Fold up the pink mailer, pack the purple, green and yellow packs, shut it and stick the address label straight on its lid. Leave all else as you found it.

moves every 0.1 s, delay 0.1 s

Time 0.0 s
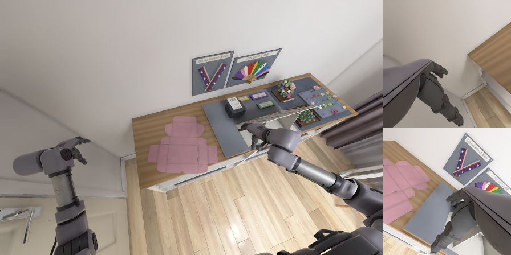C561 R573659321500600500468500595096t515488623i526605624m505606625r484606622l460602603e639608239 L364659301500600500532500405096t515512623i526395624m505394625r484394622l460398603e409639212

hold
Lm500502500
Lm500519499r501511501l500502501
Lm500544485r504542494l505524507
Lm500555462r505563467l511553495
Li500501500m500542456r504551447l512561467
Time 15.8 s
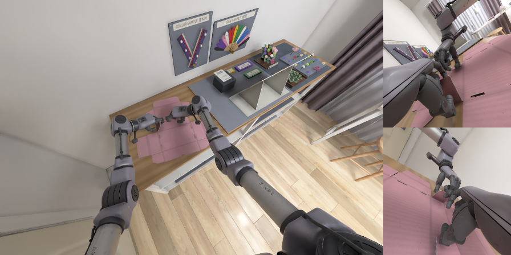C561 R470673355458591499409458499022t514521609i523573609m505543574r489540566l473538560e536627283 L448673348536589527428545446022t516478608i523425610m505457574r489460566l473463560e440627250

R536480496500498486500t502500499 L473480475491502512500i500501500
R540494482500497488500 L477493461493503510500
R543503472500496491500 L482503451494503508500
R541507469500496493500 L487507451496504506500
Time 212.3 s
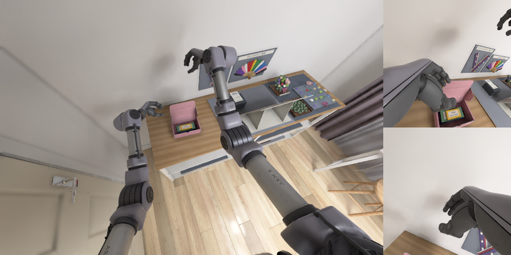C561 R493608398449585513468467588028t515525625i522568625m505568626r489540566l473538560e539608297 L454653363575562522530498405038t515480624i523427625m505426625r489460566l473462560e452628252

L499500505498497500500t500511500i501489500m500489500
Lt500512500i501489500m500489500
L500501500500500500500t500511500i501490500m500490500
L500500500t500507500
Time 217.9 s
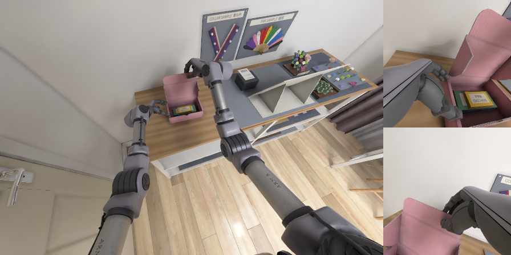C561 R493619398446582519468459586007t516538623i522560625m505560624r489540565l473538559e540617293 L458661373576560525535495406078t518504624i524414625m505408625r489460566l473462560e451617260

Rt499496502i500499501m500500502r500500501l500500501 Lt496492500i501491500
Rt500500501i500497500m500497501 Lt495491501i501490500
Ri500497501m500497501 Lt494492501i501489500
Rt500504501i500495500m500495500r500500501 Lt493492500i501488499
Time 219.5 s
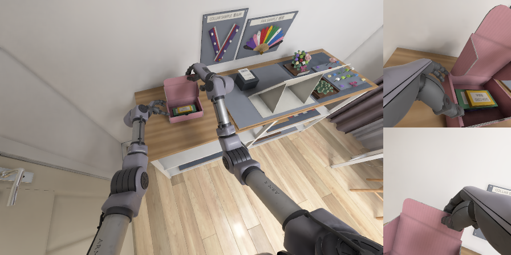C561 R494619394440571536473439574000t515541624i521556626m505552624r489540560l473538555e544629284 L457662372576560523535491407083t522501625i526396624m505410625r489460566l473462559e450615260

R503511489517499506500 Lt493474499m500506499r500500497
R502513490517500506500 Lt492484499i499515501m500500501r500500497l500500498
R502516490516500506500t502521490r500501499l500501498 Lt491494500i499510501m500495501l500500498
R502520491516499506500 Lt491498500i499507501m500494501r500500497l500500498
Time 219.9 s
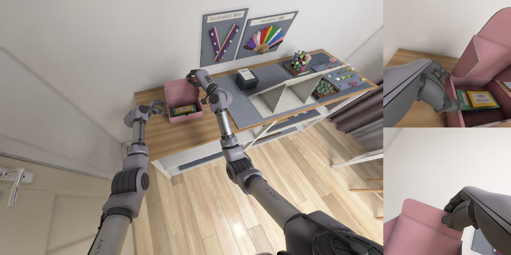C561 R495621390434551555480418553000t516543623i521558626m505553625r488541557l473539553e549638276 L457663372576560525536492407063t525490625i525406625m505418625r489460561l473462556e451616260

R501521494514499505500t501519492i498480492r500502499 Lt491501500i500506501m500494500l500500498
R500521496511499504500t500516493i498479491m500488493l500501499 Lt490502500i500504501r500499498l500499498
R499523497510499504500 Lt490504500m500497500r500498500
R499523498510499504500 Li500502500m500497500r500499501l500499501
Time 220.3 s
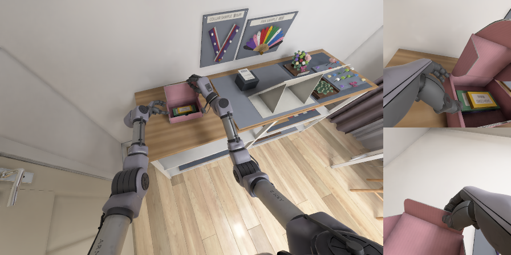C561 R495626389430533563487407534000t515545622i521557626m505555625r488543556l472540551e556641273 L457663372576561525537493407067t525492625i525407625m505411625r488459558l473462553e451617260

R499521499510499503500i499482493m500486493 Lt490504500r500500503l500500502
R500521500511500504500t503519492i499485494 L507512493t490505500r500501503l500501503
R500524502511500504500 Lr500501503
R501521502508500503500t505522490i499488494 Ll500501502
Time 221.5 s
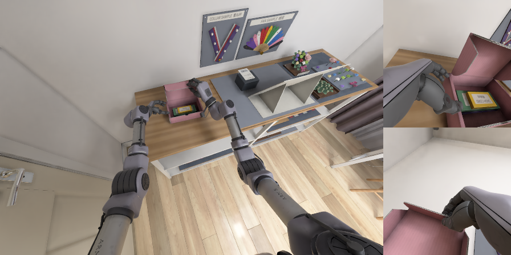C561 R495630388429528564489405529002t513540624i521556626m505558626r488543555l472540551e561640275 L457662372575561525537493407069t525492625i525407625m505408625r489460564l473462558e451617260

R501494501490501496500t501492500i501508499m500507500r500498503l500499503
R501494500490501497500t500496500i500504500m500503500
R501494500491501497500t501495500i501506500m500503500r500499505l500499504
R501495500491500496500t501497500i500503500m500502500r500499505l500499504 Lr500500501
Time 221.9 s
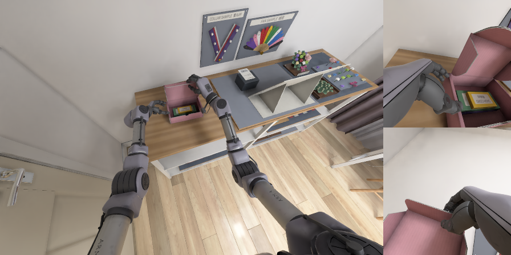C561 R495627389431540560485411542013t514534624i522562625m505563626r488541558l473539553e555641273 L457662372576561525536493407069t525492625i525407626m505408625r489460564l473462559e451616260

R501495500491500496500t501493500i500505500m500506500r500499505l500499504
R501496500492501497500t501493501i500505501m500506500r500499504l500499504
Rm500503500r500499503
Rt500497500i500502500r500500502
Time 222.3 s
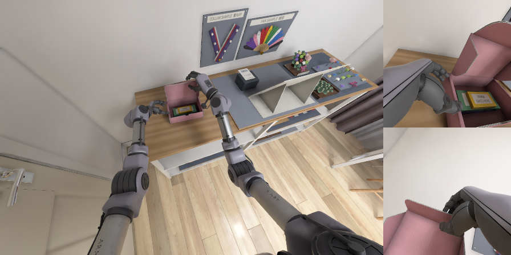C561 R495624389433550555481417552025t515527624i522567625m505568626r489540564l473538558e551640274 L457662372576561525536493407069t525492625i525407626m505408625r489460565l473462559e451616260

hold
Rr500500501
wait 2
R502502497
R502503496
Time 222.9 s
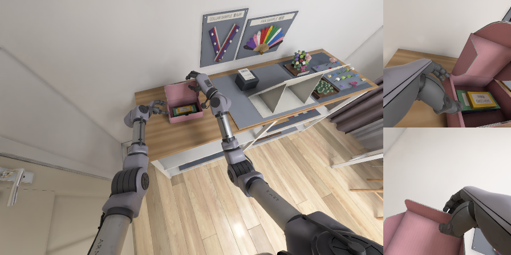C561 R495625389433550555481417552028t515525624i522568625m505568626r489540566l473538559e550640274 L457662372576561525536493407069t525492625i525407626m505408625r489459565l473462559e451616260

hold
hold
hold
R498488489495498496500t500498500i500502500m500502500
R494476483489497492500
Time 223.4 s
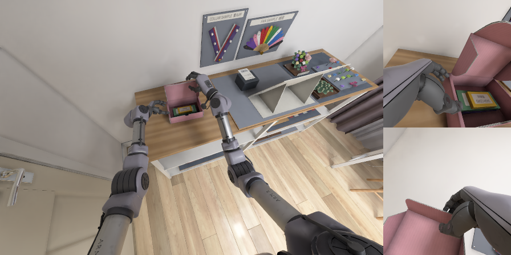C561 R495625389433550555481417552028t515525624i522568625m505568626r489540566l473538559e550640273 L457662372576561525536493407069t525492625i525407626m505408625r489459565l473462559e451616260

R488472490486497490500t500497500i500503500m500503500
R482476501486496488500
R479483510488494486500t500498500i500502500m500502500
R477492514489493485500
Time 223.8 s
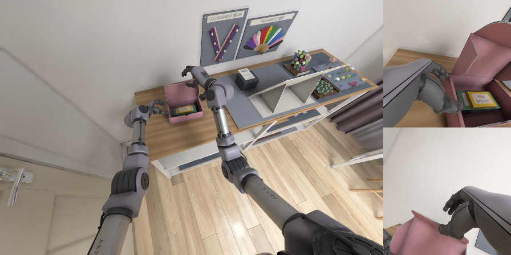C561 R490615385439568541467431565033t515523624i523571625m505571626r489540566l473538559e542634278 L457662372576561525536493407069t525492624i525406625m505408625r489459565l473462559e451616260

R476503517491493485500
R476511516492494485500
R487517504493496489500
R497520492493499493500
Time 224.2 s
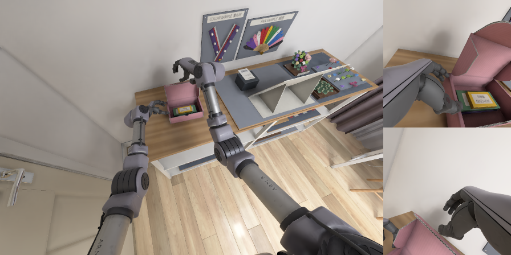C561 R481614391451583526449448568035t515522624i523572625m505572626r489540566l473538559e533616290 L457662372576561525536493407069t525492624i525407625m505408625r489459565l473462559e451616260

R505521484495500495500
R506516481496500497500
R506516479496500497500
R506516478496500497500t500497501
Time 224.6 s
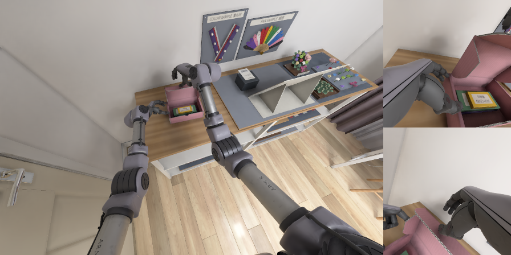C561 R480622387459590517442460572034t515523624i523572625m505572626r489540566l473538559e532618288 L457662372576561525536493407070t525492624i525407626m505408625r489459565l473462559e451616260

R505516478496500497500
R505517479497500498500t500496501
R505520481t500495501
R505522483
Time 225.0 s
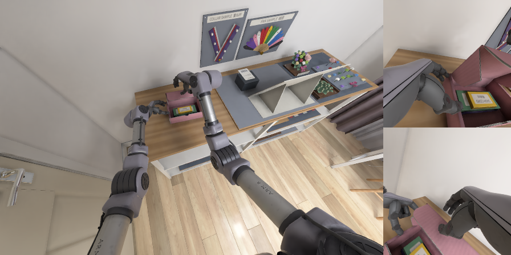C561 R482627379463592513441466573034t515523624i523572625m505572626r489540566l473538559e531625283 L457662372576561525536493407070t525492624i525407626m505408625r489459565l473462559e451616260

R505523484501500501500
R505524484504500503500
R505525485508499506500t498497500
R505524488511499509500
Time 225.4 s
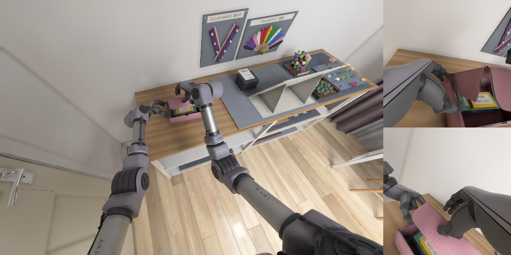C561 R484636372462591515442463573037t517520625i523572625m505572626r489540566l473538559e533633275 L457662372576561525536493407070t525492624i525407626m505408625r489459565l473462559e451616260

R505525491512500510500t497500499
R505526494511500509500
R504526495509500507500t497503499 Lt490501500i499507500m500507500
R504524494509500507500 Lt490506500i500502500m500501500
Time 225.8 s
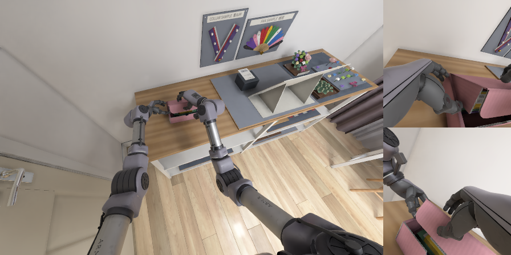C561 R485646369450582528447446565039t516518624i523572625m505572626r489540566l473538559e539643265 L457662372576560525536493407069t525491624i525406625m505408625r489459565l473462559e451616260

R503518495t499502500m500499500 Lt490501500i499507500m500506500
R502516496501500502500t500507499i500495499m500496498r500499500l500500499
Rm500495498r500499499l500500498
Rr500500498 Lt491505500i500501500m500494500
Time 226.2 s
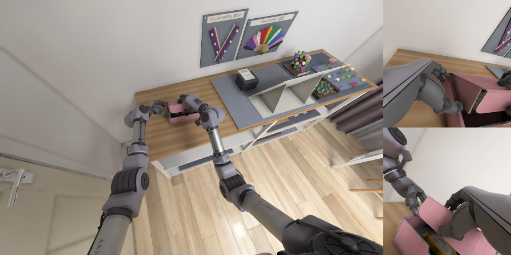C561 R486649368446576536451437560040t515519624i523576626m505573626r489541565l473538559e542646260 L457663372576561525536493407067t525492624i525407625m505413625r489459565l473462559e451616260

R502513496m500496499l500500498
Rr500499499
Rr500499499
R502515495497499500500
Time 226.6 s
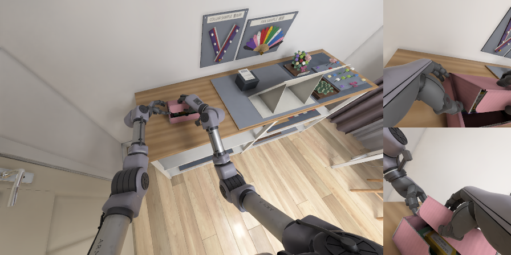C561 R485649368446576536451436560038t515521624i523576625m505572625r488542562l473538556e542647260 L457663372576561524536493407070t525493625i525407625m505408625r489459565l473462559e451616260

R501520494495500498500
R501523493494500497500
R502524493
R501506499t500506499i500499500m500497500
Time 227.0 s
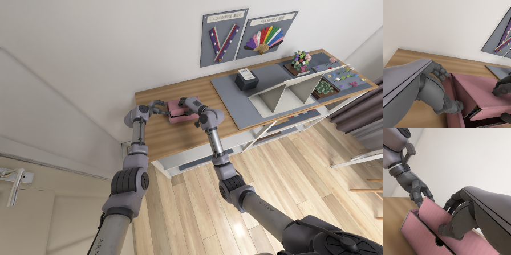C561 R486654367448579532449441563035t515521624i523572625m505571624r489541562l473538556e541647260 L457662372576561524536492407069t525491625i525406625m505408625r489459565l473462559e451616260

hold
Li500502501
R501503497498500499500 L505507494
R502504493495500496500l500501499 L504499495
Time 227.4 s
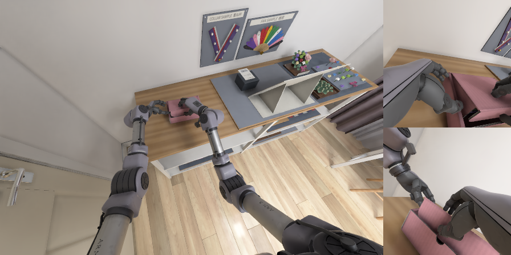C561 R486655367448579532450441563035t516521624i523572625m505571625r489541562l473538556e542647260 L457663372576561524536492407069t525491625i525406625m505408625r489459565l473462559e450616260

R503505489493500494500r500500499 L501490496
R503504489492500494500 L494485496
R502506490491500493500t500501500i500498500l500500499 L489481494501503500500t498495500i500506500m500505500
R501508494490500492500r500500498 L487482487502508500500t499486500i499509500m500508500r500500498l500500498
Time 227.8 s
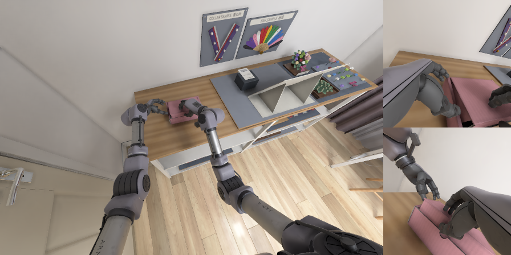C561 R487656362455586524445452569031t515526623i523571625m505572626r488541561l473539555e539646259 L456657371576561523535492407074t516497625i525408626m505408625r489459565l473462559e451618259

R500510497490500493500t500495502i500501501m500501500r500499505l500499504 L488484480504512501500t500493500i500502500m500503500r500501500l500500501
R499512498493500494500t500495501m500501500 L491487477504513502500t501481498i499509500m500510499r500500498l500500499
R500513498496500496500l500499504 L494491474504514503500t500503500i500501500m500502500r500500502l500500502
R500512499 L497495472506514505500
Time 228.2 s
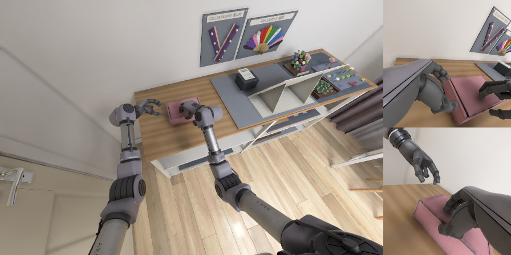C561 R487661361463592513441466574035t515522624i523572626m505573625r489540565l473538559e537644261 L451651362577562513519498402049t516481624i524417626m505417625r489460564l473462558e447623255

R500509500 L499500469508513506500t499507500i500500499m500500501
R501509499 L502503466510512505500i500502500m500501500
R501505498 L503504465511512504500t500497500i500503500m500503500
R501497498498500499500m500500502 L503504465511511503500
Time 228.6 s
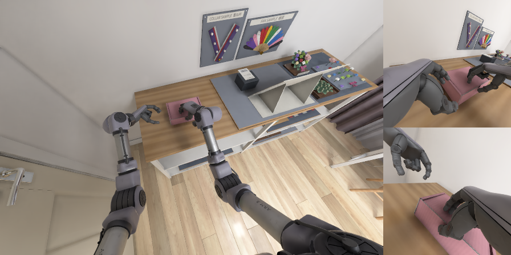C561 R487662361463592514441466573036t515521624i523572626m505573624r489540566l473537559e537645261 L451651348573568508500511401055t515488624i524418625m505418625r489460566l473462560e445632247

R501489499 L502503466511511503500t500488499i500506500m500506499r500500498l500500499
R500482500m500499501 L502503465512511504500t500498500i500502500m500502500r500501500l500501500
R502481499502501502500t500501500m500499500 L502503467512511504500t500497500i500505500m500505500
R508485494507503505500 L502503467511511504500t500499500i500502500m500501500r500500501
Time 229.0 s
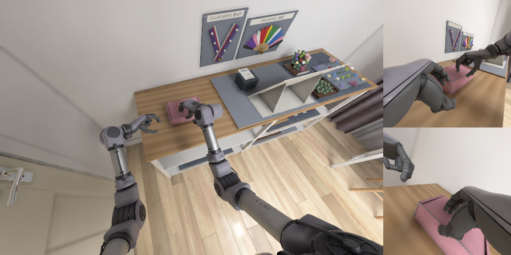C561 R488656360464592513441467574036t515521624i523572626m505573626r489540566l473537559e536644262 L452652333570571509483528406044t515481624i523422625m505422625r489460565l473462559e444642235

R513488490512505507500t500500501i500498499m500498499 L502504466511511504500t501488498i499507499m500506499r500499498l500500498
R515489488513506507500t500501500 L503504465511511503500t500501500i500501500m500501500r500499500l500499500
R514489489513506507500t499500500i500499500m500499500 L503503466511511503500t500500501i500503500m500504500
R514489490513506508500t500505499i500498500m500498500 L502502467511511504500t499500501i500504501m500504501l500500501
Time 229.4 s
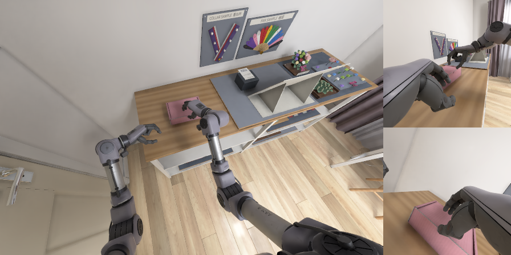C561 R492651357457586528449452571034t515522625i523570625m505571625r489540566l473537559e539649253 L453653320567574510468540414033t516475623i523427625m505426625r489460565l473463559e442648223

R514489489513506508500t500501500i500501500m500499500 L502503466511511504500i500505500
R514490489513505507500t500503500i500499500m500498500 L502504466511511504500t500495500i499505500m500505500
R511492491511504506500t501510498i500495499m500495498r500500498l500501498 L502503465512512504500t500495500i499506500m500505500
R505496496505502503500t500501500i500500501m500499500r500500501l500501500 L502503466511511503500m500505500
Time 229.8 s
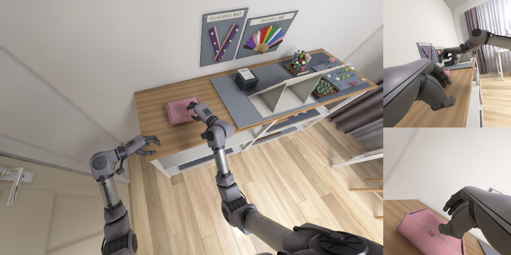C561 R499645353451572549463432563029t515525624i523570625m505569625r489540566l473537559e543654241 L454655303563577513450552431028t515475624i522432625m505431625r489459566l473462560e438652211

R501499500502501501500t500498500i500501500m500501500r500500501l500500501 L502503467511511503500t500496500i499506500m500505500
Rm500503501 L502503466511511504500t500496500i500505500m500505500
L503503466511511504500t500496500i499506500m500505500
L503503466511511504500t500495500i500505500m500505500
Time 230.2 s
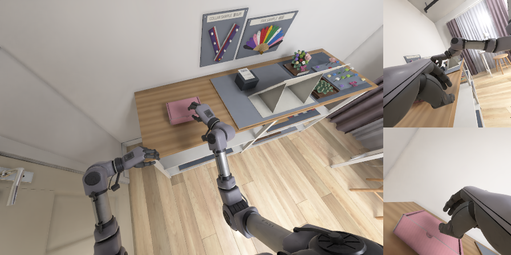C561 R499645353450569552465429561029t515525624i523570625m505569625r489540566l473538560e544654238 L455656289560578516437559450016t515469625i522439626m505438625r489459566l473462560e433654198

L502503465512511504500t500495500i499506500m500506500
L502503465512511504500t500495500i499507500m500506500
L502502472509509503500t500495500i499507500m500506500
L501501487t500495500m500506500
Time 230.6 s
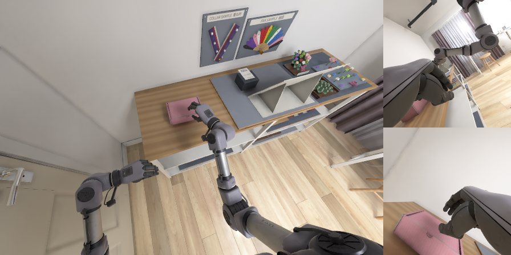C561 R499645353450569552465429561030t515525624i523570625m505569625r489540566l473538560e544654238 L457657275558579520427561470005t515464625i521445626m505444626r489459566l473462560e427652185

Lt500495500
L500500501500501500500t500495499i500502499m500502499
L500500500t501486495i499507497m500507496r500500498l500500498
Lt502484494i499509496m500508496r500500497l500500497
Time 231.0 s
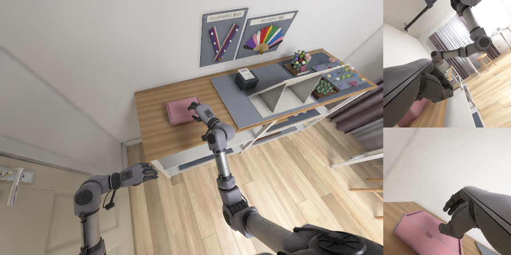C561 R499645353450569552465429561030t515525624i523570625m505569625r489540566l473538560e544654238 L457657272558579520425561475000t515460625i521449626m505449626r489459566l473462560e425652182

Lt501490497i500506498m500504498r500500497
Lt501497499i500503499m500501500r500500497l500500498
R499499501 Lm500500499r500500497l500500498
R499498502 Lt501498499i500503499m500501500
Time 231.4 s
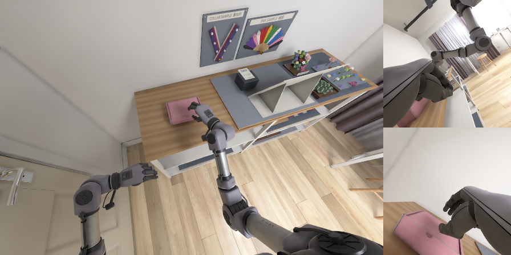C561 R499645353450569552465429561030t515525624i523570625m505569625r489540566l473538560e544654238 L457657272558579520425561475000t515458624i521449626m505451625r489459562l473462556e425652182

Lm500501500r500499499l500499499
Lm500501500
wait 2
Rt500498501i500501501m500499500
Rt500491502i501510502m500492496 Lt500496499
Rt500478502i502522502m500479478
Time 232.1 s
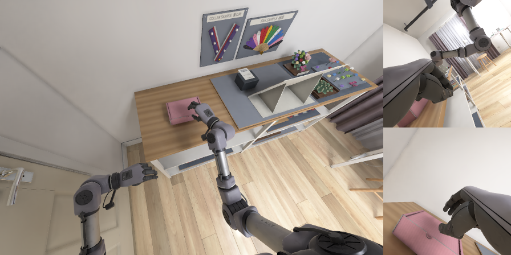C561 R499644353450569552465429561030t515524624i523570625m505569625r489540566l473538560e544654239 L457657272558579520425561475000t515459624i521449626m505451625r488459560l473462555e425652182

Rt500470499i503530499m500478463
Rt500472497i502524498m500486460
Ri501514497
Rm500497489
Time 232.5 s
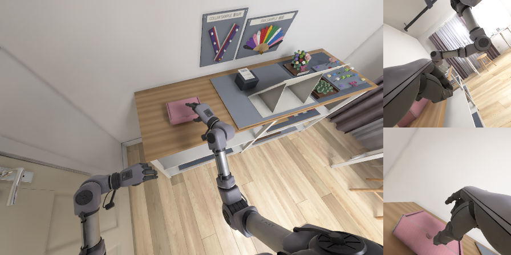C561 R499644353450569552465429561056t515500626i525596627m505546595r489540566l473538560e544654239 L457657272558579520425561475000t515459624i521449626m505451625r488459560l473462555e425652182

Rm500498494
hold
R500499500m500500497 L500499500
R500496500e500495500 L500496500e500495499
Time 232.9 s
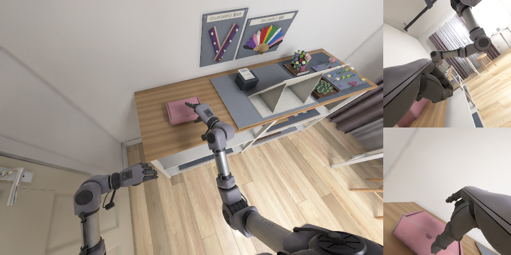C561 R499644353450569552465429561070t515488623i526603625m505543575r489540566l473538560e544654239 L457657272558579520425561475000t515459624i521449626m505451625r488459560l473462555e425652182

R500490500e500490500 L500491500e501490499
R500486500e500485500 L500486500e501485499
R500482500e500482500 L500482500e500482500
R500477500e499479501 L500477500e499479500
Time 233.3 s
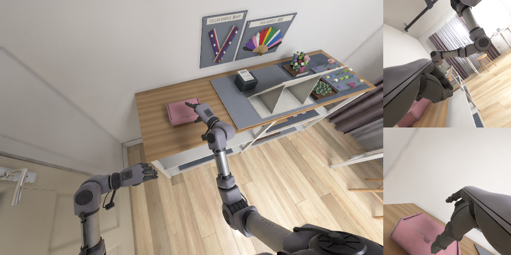C561 R499644353450569552465429561070t515488623i526603625m505543575r489540566l473538560e544654239 L457657272558579520425562475000t515459624i521449626m505451625r488459560l473462555e425652182

R500473500e498478502 L500473500e498478500
R500476500e499479501 L500476500e499479500
R500478500e500479501 L500478500e499479500
R500480500e500480500 L500480500e500480500
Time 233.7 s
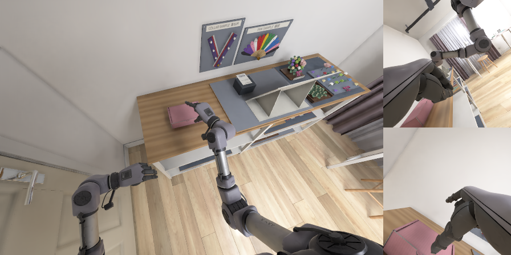C561 R499642353450569552465429561070t515488623i526603625m505543575r489540566l473538560e544654239 L457656272558579520425561475000t515459624i521449626m505451625r488459560l473462555e424651182

R500480500e500479500 L500480500e501480500
R500480500e500479500 L500480500e501479500
R500479500e500479500 L500479500e500479500
R500480500e500479500 L500480500e500479500
